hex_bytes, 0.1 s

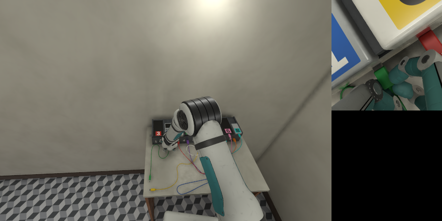R 23 889 604, -3 89 45, 3 45 -89, 24, tips 0 29 100, 14 -2 133, 9 13 132, -9 13 132, -14 -3 133. Base. Camera 922, 0 69 73, 100 0 0

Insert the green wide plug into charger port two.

7FF7F18028267FA802F20800800800800800800800800800800800800800800800800800800
